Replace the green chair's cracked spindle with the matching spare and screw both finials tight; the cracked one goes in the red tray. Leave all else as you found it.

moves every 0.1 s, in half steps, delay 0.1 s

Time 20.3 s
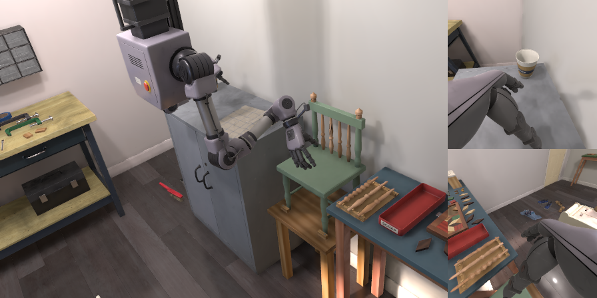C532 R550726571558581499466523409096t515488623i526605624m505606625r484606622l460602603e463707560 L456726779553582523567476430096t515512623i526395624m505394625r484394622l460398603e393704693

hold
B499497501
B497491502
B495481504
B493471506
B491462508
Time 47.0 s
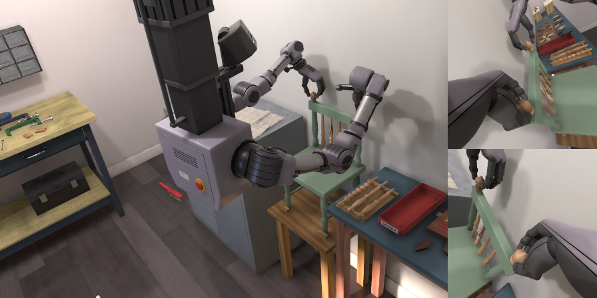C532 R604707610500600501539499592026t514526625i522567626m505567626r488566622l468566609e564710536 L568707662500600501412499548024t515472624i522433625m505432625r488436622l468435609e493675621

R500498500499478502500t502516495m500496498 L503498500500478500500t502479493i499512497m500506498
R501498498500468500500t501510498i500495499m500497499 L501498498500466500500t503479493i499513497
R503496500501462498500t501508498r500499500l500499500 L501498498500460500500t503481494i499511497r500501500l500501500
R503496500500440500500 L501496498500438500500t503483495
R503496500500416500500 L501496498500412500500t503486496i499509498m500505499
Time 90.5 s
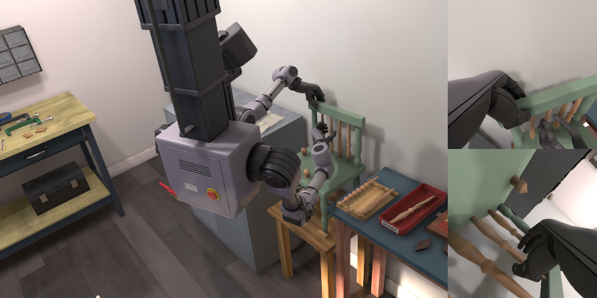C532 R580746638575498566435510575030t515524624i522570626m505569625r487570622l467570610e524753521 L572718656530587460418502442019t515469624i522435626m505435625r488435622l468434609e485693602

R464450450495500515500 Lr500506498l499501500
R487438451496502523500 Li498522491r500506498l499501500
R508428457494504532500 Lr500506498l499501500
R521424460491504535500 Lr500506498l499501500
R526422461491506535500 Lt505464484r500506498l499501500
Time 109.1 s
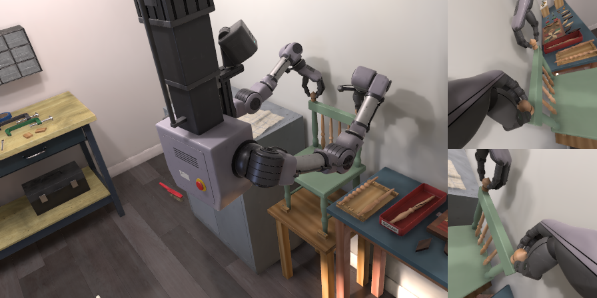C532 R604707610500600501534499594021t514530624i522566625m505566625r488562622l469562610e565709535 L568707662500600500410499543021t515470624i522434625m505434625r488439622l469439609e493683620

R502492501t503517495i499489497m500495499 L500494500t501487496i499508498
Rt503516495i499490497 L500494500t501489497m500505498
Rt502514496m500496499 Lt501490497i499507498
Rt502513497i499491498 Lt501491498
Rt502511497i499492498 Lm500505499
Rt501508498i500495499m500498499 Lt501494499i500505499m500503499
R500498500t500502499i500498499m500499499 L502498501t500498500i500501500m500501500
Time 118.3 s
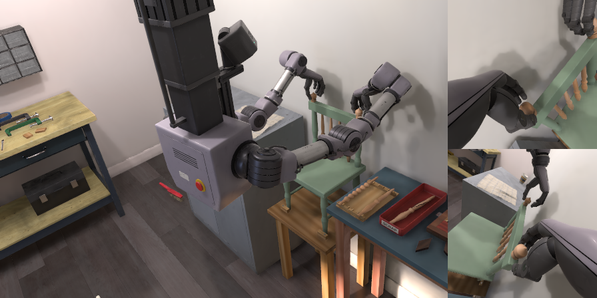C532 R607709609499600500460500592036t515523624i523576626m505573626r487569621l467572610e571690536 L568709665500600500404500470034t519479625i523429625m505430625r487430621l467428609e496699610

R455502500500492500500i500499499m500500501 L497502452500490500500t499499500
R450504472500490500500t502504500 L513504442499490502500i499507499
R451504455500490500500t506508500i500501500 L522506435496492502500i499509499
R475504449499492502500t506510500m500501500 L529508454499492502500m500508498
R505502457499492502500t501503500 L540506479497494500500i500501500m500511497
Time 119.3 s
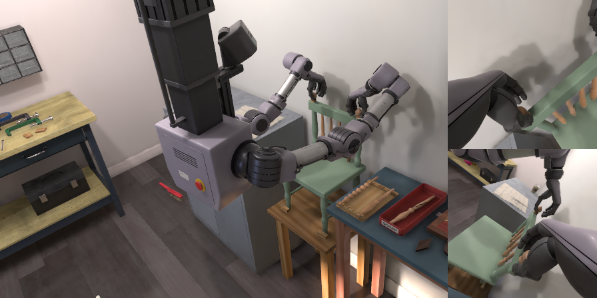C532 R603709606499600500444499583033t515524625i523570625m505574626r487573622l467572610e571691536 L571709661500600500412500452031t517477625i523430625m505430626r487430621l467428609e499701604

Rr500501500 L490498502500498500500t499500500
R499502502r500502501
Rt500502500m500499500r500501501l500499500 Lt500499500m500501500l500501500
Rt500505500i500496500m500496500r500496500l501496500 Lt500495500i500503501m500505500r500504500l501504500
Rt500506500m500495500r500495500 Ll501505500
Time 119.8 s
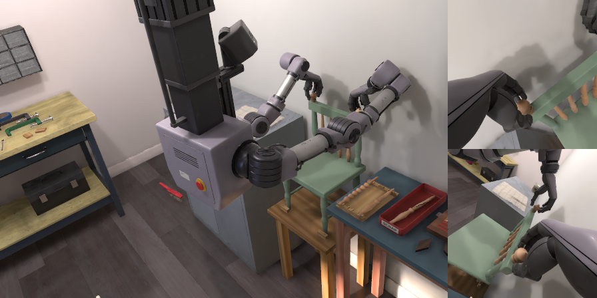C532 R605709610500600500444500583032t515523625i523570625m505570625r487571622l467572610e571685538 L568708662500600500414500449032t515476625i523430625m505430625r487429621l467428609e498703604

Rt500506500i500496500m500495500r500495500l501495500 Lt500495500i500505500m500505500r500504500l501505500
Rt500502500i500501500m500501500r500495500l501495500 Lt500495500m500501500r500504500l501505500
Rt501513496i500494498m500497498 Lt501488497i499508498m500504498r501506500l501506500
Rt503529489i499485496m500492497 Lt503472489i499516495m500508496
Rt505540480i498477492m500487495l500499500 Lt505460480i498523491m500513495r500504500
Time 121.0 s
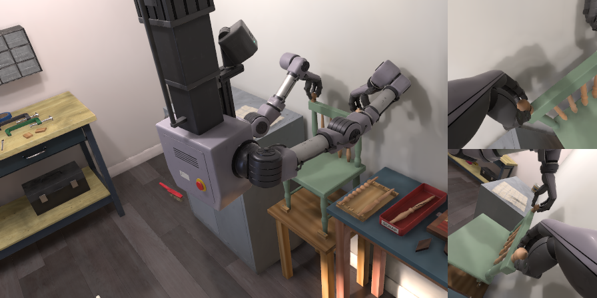C532 R605709610500600500444500583020t514532624i522567625m505567625r488561622l469562610e571685538 L568709662500600500414500449020t515469624i522434625m505433625r488440621l469439609e498703604

R497500503501524498500 L502500501500526500500
R496498505500532500500 L502500501500534500500
R499498504500534500500 L500500500500536500500
R499500504500534500500t510539480m500485494 L501500498498536499500
R502498504500532500500 L501500498498534499500t501463481i498525491m500512495
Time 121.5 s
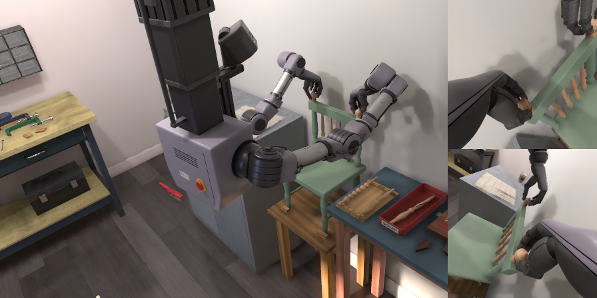C532 R604709610500600500465500594020t510531624i522565625m505567625r488561622l469562610e570695536 L567709662500600500404500472020t519469624i522433626m505434625r488440621l469439609e496702608

R502498504500526500500 L503500497500528500500
R502498504501520498500t515540480i498481493 L503500497500520500500
R503498503501516498500 L503500497498516499500t498464481
R503498503501514498500t517540479 L503500497497514500500
R502500501500498500500 L502500501500498500500
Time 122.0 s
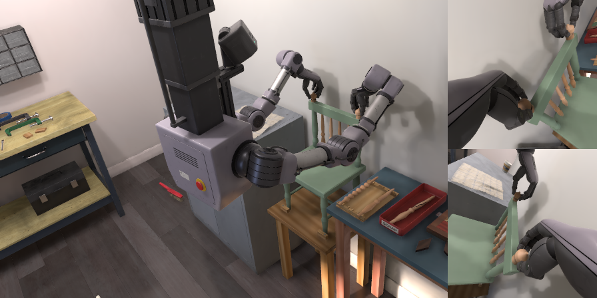C532 R604709610500600500483500599020t508531623i522564625m505567625r488561622l469562610e569701535 L567709663500600500400501491020t519468624i522432626m505434625r488440621l469439609e495700613

hold
Rt518540479i498480492
Lt498463482
hold
L501498498500504500500
L501498498500514500500t497463482
Rt518540479 L503498497499526502500
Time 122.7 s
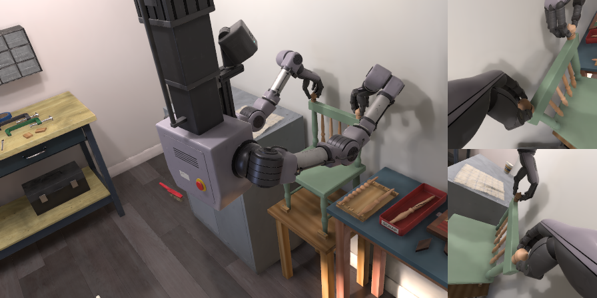C532 R604709610500600500480499598020t509531624i522565625m505567625r488561622l469562610e569701535 L567709663501600500401501489020t519469624i522433626m505434625r488440621l469439609e495700612

R500500500500500500500 L500500500500500500500
hold
Rt518540479 Lt496463482
hold
hold
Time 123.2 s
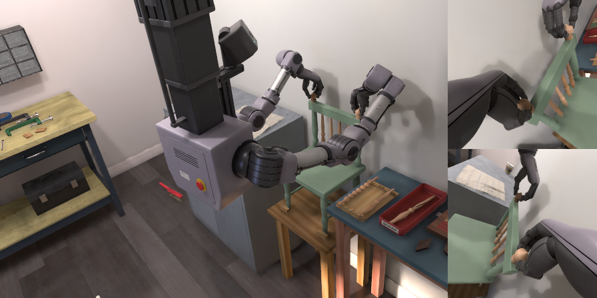C532 R604709610500600501479499598020t511531624i522566625m505567625r488561622l469562610e569701535 L567709662501600500400501491020t517469624i522433626m505434625r488440621l469439609e495700613

Rt517539480 Lt498465484i498524491
Rt509520494i499490497m500493498 Lt498482494i499512497m500506498
Rt499500500i500499500m500500501 Lt500500499i500500501m500500501
Ri500501500m500501500r500501500l500501500 Lt500501500i500499500m500499500r500499500l500499500
Rt501500500
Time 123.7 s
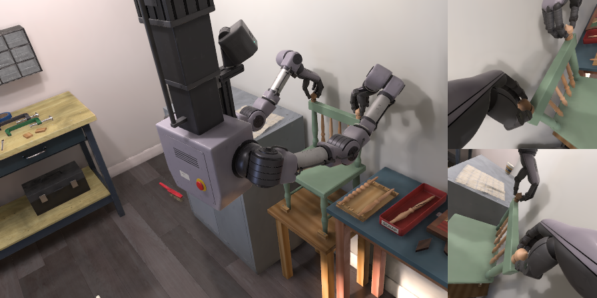C532 R604709610500600501479499598022t511530624i522566625m505568626r488561622l469562610e569701535 L567708663501600500400501492022t518470624i522432626m505434626r488440621l469439609e495700613

Rt502500499i500501500m500501499r500502500l500502500 Lt499500500i500500499m500499499r500498500l500498500
Ri500502500m500501500r500502500l500502500 Lt499500500i500499500m500498500r500498500l500498500
Rt502495500i501505500m500505500r499506500l499506500 Lt499505500i500495500m500494500r499494500l499494500
Rt503489500i501509500m500508500r499511500l498511500 Lt498511500i501492499m500490500r499489500l498491500
Rt503491501i501507500m500506500 Lt498509500i501495499m500493500r499489500l498491500
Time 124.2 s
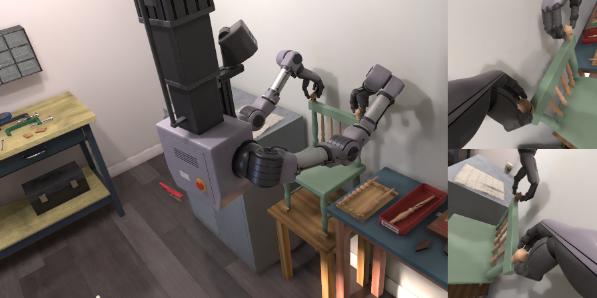C532 R604709610500600500480500598031t512526624i523571625m505572626r487566622l468567610e569701535 L567709663501600500400501492031t517474624i523428626m505429625r488435621l468434610e495700613

Rt502495500i500503500m500502500 Lt499504500i500499500m500498500l499493500
Rt501500500i500499500m500499500 Li500502500m500502500
Rt501500500r500501500l500502500 Lt500501500i500501500m500501500r500498500l499497500
R500486500t500496500i500503500m500503500r500505500l499505500 L500488500t500504500i500496500m500497500r500495500l499495500
R500464500t500499500i500501500m500500499r500501500l500501500 L500470500t500501500i500499500m500499500r500499500l500499500
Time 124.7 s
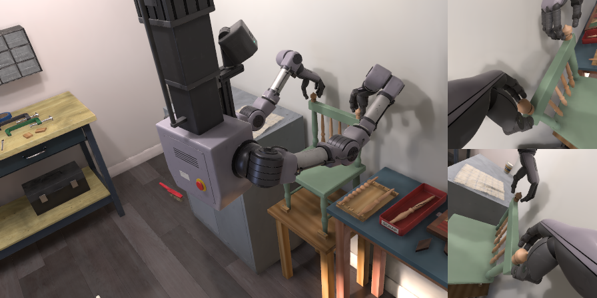C532 R604708610500600500480500598041t515519624i523575625m505576626r487575622l466575610e569701535 L567708663501600500400501492041t515481624i523425625m505425625r487425621l466425610e495700613

R494450495505502494500t500497500i500503500m500503500r500504500l499503500 L496456499503500497500t500503500i500497500m500497500r500497500l499497500
R483448486513506485500t500495500i500505500m500505500r500506500l499505500 L487448494507502492500t500506500i500495500m500495500r500495500l499495500
R470462474521508476500t500493500i501507500m500507500r499507500l499506500 L472458484512504484500t500507500i501493500m500493500r499493500l499494500
R459478465526510467500l499505500 L457474473518504473500l499495500
R455492461529512464500 L445490468523504467500
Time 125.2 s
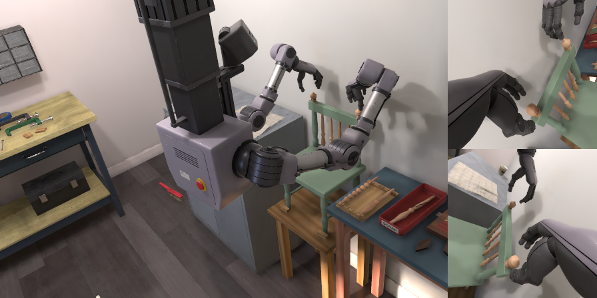C532 R600696606514598512484490598056t515512624i524582625m505583625r486583622l465582610e568705533 L564697661510599507401511495056t515488624i524418625m505418625r486417621l464417610e495700612

R453496459531512464500 L441494465526506467500
R455496461531510464500 L444496467525506468500
R458496463529510464500 L448496471522506469500
R462498470523510470500 L459498477518504476500
R473498479517506480500 L472498484513502482500
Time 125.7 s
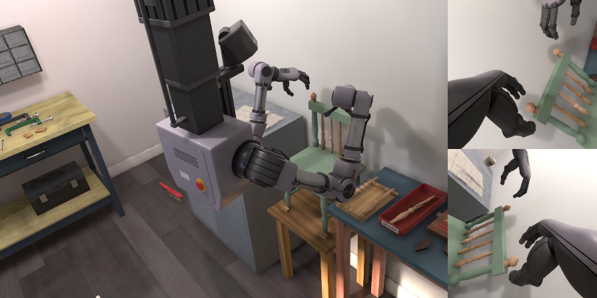C532 R589695596548581535487467594059t515510624i524584625m505584625r486584622l464584610e562728519 L550694653540587528409540505058t515490624i524416625m505416625r486416621l464415610e488724602

R486498488510504488500 L485498490508502488500
L495500496
hold
hold
hold
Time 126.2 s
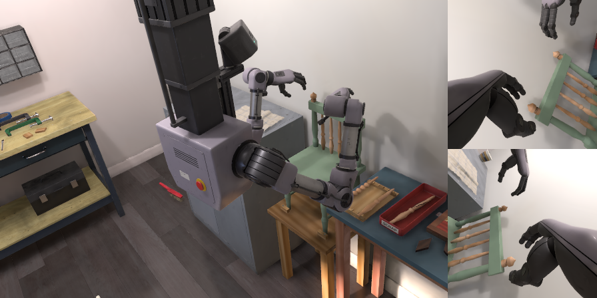C532 R587694595555574539487462592059t515510624i524584625m505584625r486584622l464584610e558734514 L547694651546583532412546508058t515490624i524416625m505416625r486416621l464415610e485729598

hold
hold
hold
hold
hold
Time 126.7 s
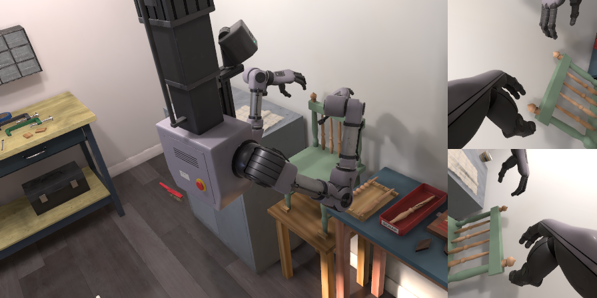C532 R587694594555574539487462592059t515510624i524584625m505584625r486584622l464584610e558734514 L547694651546583532412546508058t515490624i524416625m505416625r486416621l464415610e485729598

hold
hold
hold
hold
hold
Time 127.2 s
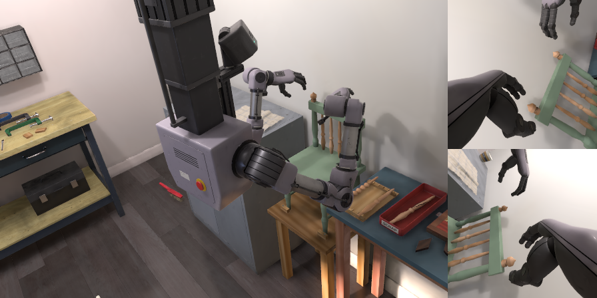C532 R587694594555574539487462592059t515510624i524584625m505584625r486584622l464584610e558734514 L547694651546583532412546508058t515490624i524416625m505416625r486416621l464415610e485729598

done
